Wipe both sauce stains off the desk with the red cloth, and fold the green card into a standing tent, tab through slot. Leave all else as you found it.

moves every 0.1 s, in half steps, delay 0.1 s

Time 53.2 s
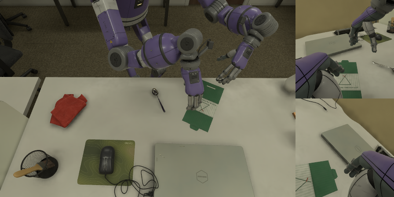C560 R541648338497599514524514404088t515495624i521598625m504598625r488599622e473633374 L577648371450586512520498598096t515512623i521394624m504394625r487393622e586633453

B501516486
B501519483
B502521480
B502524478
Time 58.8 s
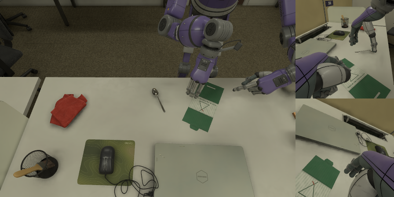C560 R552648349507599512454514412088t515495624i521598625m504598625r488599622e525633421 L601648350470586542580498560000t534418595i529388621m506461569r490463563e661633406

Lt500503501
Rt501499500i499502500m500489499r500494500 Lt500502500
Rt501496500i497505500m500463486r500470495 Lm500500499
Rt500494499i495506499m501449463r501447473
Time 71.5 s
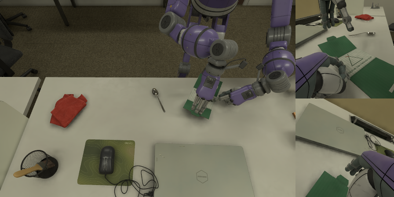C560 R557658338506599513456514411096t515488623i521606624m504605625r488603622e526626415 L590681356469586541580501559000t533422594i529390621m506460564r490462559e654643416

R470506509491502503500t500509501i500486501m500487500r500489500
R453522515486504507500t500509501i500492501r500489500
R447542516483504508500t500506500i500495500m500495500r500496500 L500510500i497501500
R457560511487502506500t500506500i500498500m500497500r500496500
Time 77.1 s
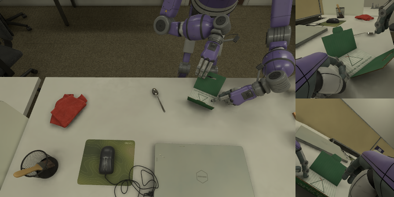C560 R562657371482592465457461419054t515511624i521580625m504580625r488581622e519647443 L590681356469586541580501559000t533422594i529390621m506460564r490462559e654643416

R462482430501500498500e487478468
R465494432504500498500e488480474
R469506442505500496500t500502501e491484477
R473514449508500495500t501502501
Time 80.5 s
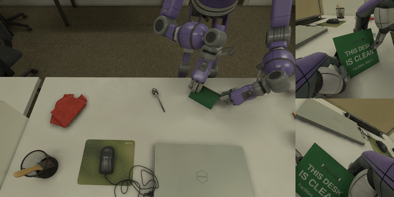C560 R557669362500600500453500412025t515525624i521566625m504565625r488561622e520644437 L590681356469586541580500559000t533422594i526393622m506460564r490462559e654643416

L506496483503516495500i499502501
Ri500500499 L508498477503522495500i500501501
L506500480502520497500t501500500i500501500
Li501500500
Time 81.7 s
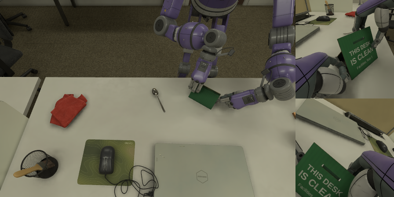C560 R557669362500600500453500412028t515523625i521566625m504566625r488561622e520644437 L592680352479586547588496547000t533423595i529391622m506460564r490462559e650637407

L500506500i500499500
hold
L500506500
hold
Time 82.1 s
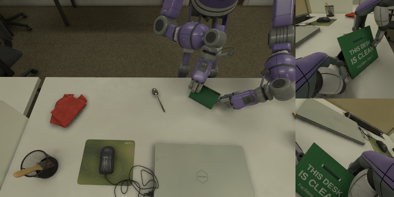C560 R557669362500600500453500412028t515523625i521566625m504566625r488561622e520644437 L592681352477586546588498547000t533423595i529390621m506460564r490462559e650637408

L500506500
hold
L499506502i498501500
L499506502501500498500
hold
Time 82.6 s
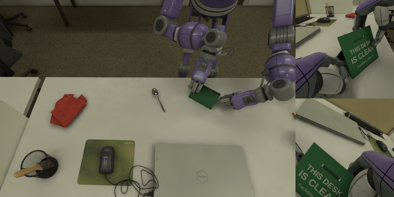C560 R557669362500600500453500412028t515523625i521567625m504566625r488561622e520644437 L592681352477586545588499547000t533423595i530390621m506460564r490462559e650637408

Li497501501
R504502500500502500500t500501500
R509500501500508500500t500499500 L500508500
R511498505500512500500i500501500m500501500r500501500
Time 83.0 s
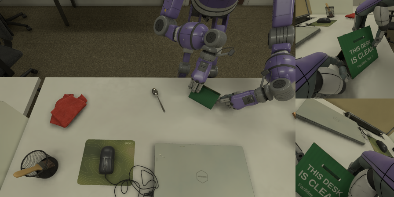C560 R558669362500600500452500412028t515523625i521567625m504566625r488561622e522644437 L592681352476586545588500547000t533423595i529390621m506460564r490462559e650637408

R510494506498514499500t500498500i500502500m500502500r500502500 Li497502501
R510494511500514500500t500498500i500503500m500503500r500503500
R509492513500510500500t500497500i500503500m500503500r500504500
R509492513500506500500t500495500i500507500m500509500r500511500 Li496501500
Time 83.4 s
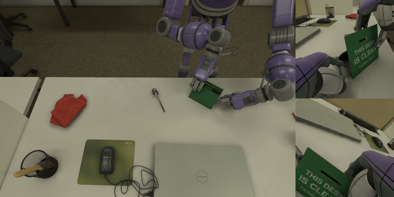C560 R560668364500600500443500418033t515521625i521569625m504569625r488563622e525645436 L592681352476586545588500547000t533423595i530390621m506460564r490462559e650637408

R508492510m500509500r500511500 L499508502
R507494507t500498500r500510500 Li496502500
Ri500502500m500501500 Li496502501
hold
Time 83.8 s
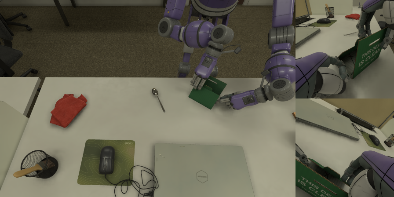C560 R561666366500600500442500419045t515516625i521576625m504578625r488575622e526646436 L592681352476586545588500547000t533423595i530390621m506460564r490462559e650637408

Li495502501
Rm500499500 L500510500
Li495502501
L500508500
R505500496
R514500493498500503500
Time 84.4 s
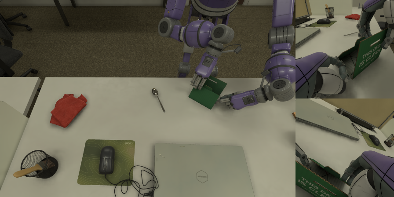C560 R561666366500600500442500418045t515516625i521577625m504577625r488576622e526646436 L592681352476586545588501547000t533423595i529390621m506460564r490462559e650637408

R522498488 Li495502501
R528498487496500502500
R529496488495500504500
R527494491494500506500
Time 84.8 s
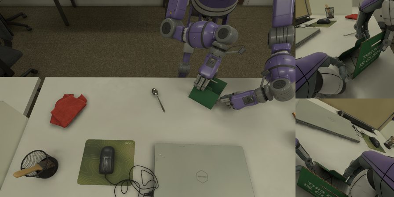C560 R565666364499600498442498419045t515517625i521577625m504576625r488576622e529645434 L592681352476586545589501547000t533423595i529390621m506460564r490462559e650637408

R521494497492500505500
R513494501492500505500
R508494505492500505500
R506496506492500505500
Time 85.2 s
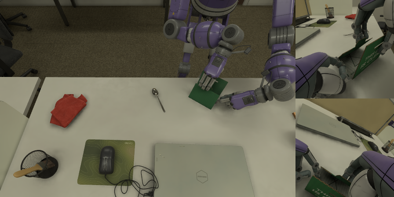C560 R569664363495600493442491419045t515517625i521577625m504577625r488576622e533645433 L592681352476586545589501546000t533423595i529390622m506460564r490462559e650637408

R505500508494500506500t500501500 Li495502500
R505502508
R506502506 Li495503500
R506504506
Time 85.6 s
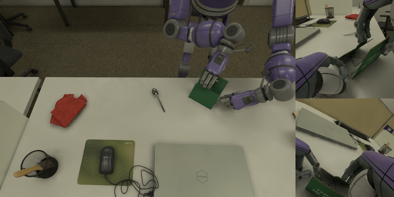C560 R571664365491599489443486419044t515517625i521577625m504577625r488576622e533646434 L591681352476586545589501546000t533423595i529390621m506460564r490462559e650637408

Li495504501
Li495502501
R500502500
hold
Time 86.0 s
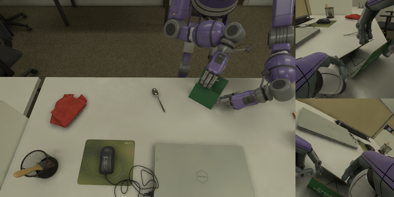C560 R571664365492599489443486419044t515517625i521577625m504577625r488576622e533646434 L591681352476586545589500546000t533423595i529390620m506460564r490462559e650637408

Li495503502
Li494505502
R502502501 Li494504502
R504502505
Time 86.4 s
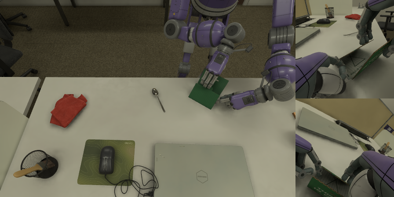C560 R571664365492599489443486419044t515517625i521577625m504577625r488576622e533646434 L591681352476586545589501546000t533423595i529390621m506460564r490462559e650637408

R506502506
R506504506e494500501
R504504505500498500500
Ri500499500
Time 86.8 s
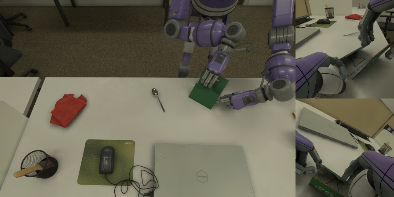C560 R572665367492599489443486419044t515517625i521577625m504577625r488576622e533646435 L591681352476586545589501546000t533423595i529390622m506460564r490462559e650637408

R502502501
Rm500498500
Li495503501
hold
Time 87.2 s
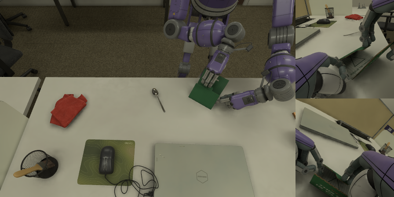C560 R572665367492599489443486419044t515517625i521576625m504577625r488576622e533646435 L591681352476586545589501546000t533423595i529390622m506460564r490462559e650637408

hold
hold
R495498490502502497500
R488494482506504494500
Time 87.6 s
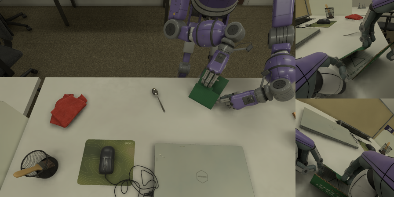C560 R572665367492599489443486419044t515517625i521576625m504576625r488576622e533646434 L591681352476586545589501546000t533423595i529390621m506460564r490462559e650637408

R482496479507502493500
R480500483509500494500
R479506484510500492500m500501500
R482510488510500492500
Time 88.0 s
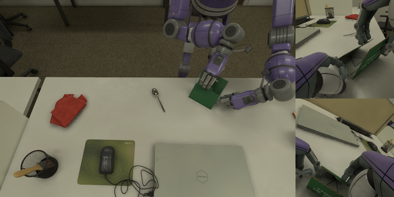C560 R569664364496600494442493419043t515517625i521576625m504575625r488576622e532645433 L591681352476586545589501546000t533423595i529390621m506460564r490462559e650637408

R482512491509500494500
R482512491507500497500
R487508494504500498500
hold
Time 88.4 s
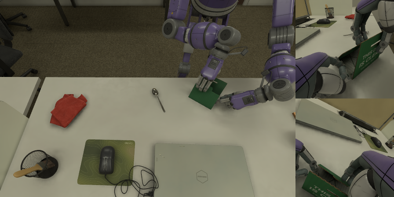C560 R566667362500600500442500419044t515517625i521576625m504576625r488576622e531645433 L591681352476586545589501546000t533423595i529390621m506460564r490462559e650637408

hold
hold
R498508496
R495514492499500502500
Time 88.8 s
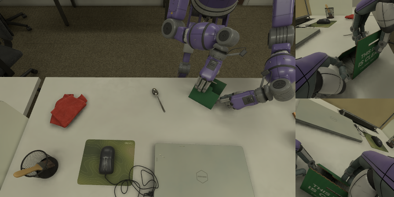C560 R565667362501600500442501419044t515517625i521576625m504576625r488576622e530645433 L591681352476586545589501546000t533423595i529390621m506460564r490462559e650637408

R494516491 Li496503501
R494514491
R495512492
R497510493t500501499
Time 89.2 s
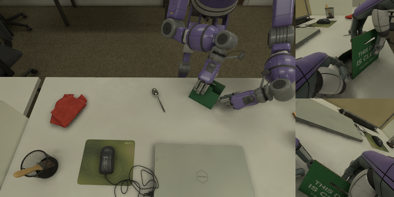C560 R564670360500600500442500419044t515517625i521576625m504576625r488576622e530645434 L591681352476586545589501546000t533423595i529390621m506460564r490462559e650637408

R496506495
R498504496
hold
hold
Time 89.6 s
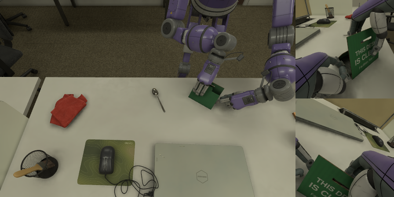C560 R564671360500600500442500419043t515517624i521576625m504576625r488576622e530645434 L591681352476586545589501547000t533423595i529390621m506460564r490462559e650637408

hold
R498502496
R496502495
R496502495
R498502496
